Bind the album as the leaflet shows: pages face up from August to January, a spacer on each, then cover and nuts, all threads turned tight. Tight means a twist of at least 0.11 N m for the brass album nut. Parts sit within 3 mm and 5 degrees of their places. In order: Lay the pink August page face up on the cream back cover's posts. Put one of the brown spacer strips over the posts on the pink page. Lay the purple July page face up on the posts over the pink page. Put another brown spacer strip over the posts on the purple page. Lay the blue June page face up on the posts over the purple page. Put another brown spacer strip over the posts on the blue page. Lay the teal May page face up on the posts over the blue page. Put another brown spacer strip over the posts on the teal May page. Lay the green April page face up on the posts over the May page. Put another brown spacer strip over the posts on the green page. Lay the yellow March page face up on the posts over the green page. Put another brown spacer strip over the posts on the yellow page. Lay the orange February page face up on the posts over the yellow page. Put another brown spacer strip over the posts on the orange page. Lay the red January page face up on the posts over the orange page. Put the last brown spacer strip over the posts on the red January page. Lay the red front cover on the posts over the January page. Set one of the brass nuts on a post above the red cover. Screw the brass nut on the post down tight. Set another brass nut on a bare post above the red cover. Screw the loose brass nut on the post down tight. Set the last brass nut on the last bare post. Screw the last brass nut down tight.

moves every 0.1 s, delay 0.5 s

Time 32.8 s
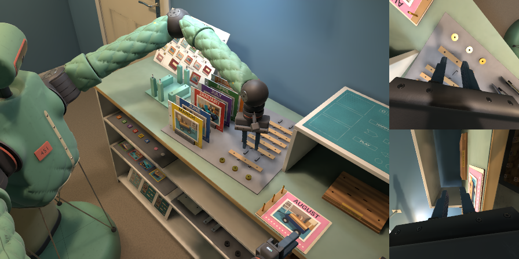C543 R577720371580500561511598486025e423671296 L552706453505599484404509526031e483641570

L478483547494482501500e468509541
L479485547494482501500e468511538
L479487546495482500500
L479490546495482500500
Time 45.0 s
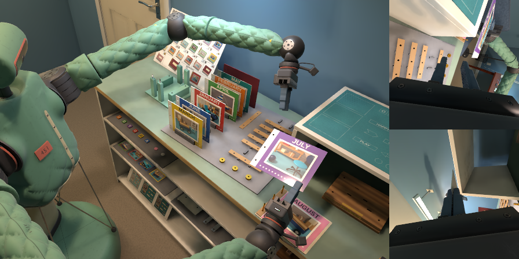C543 R582694397561465571530593521001e437675309 L582681471487576436449440439031e483650577

R507517475492504506500e507502507 L511536533519504495500e509502481
R503510484495502504500e507508505 L511534532519504494500e510505481
R501505492 L511533529518504495500e511509481
L510530527516504496500e510508481
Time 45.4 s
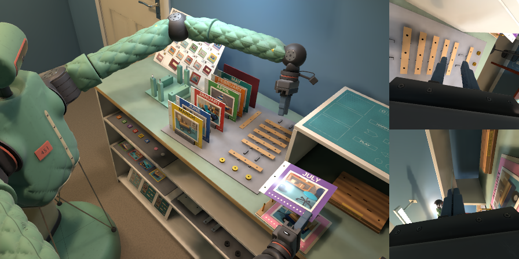C543 R587708380570487570518598500001e434669307 L587697485490591459441461429031e484649575

L507522521512503497500
R498498501 L504512513507502497500
L501504506504501498500
hold
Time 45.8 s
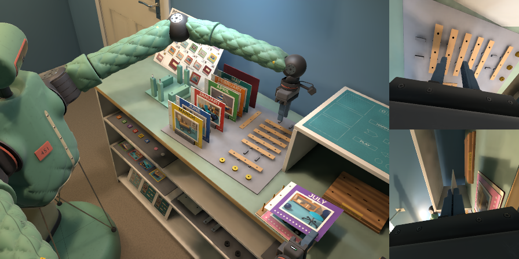C543 R590715371573500568510599489001e434667307 L593713498496599484434485426031e485648572

hold
hold
hold
hold
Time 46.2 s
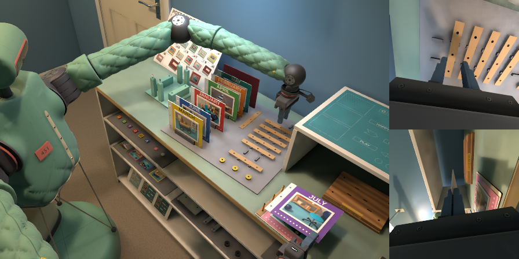C543 R590715371573500568510599489001e434667307 L596722506500600499431499427031e486648569

R499498501 L498499500
hold
R499499501
hold
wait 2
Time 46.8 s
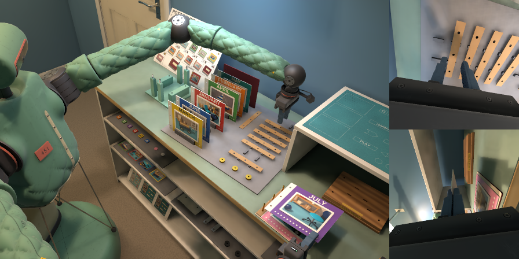C543 R590715371573500568510599489001e434667307 L596722506500600500431500428031e486648569

R496498502 L500503501
R494499505 L500508501
R492500508499501499500 L500516500
R491501509 L500520500
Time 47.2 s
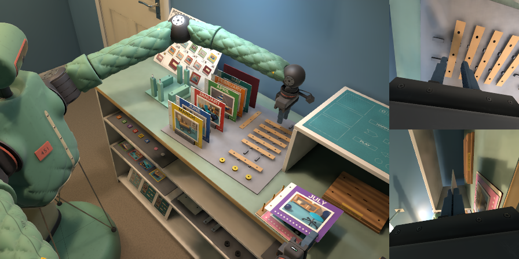C543 R590715371573500568510599489001e434667307 L596722506500600500431500428031e486648569

R491501507 L500518500
R493501506 L499512501
R495500503 L499506500
R497500502 L499502500
R499501500 L499501500
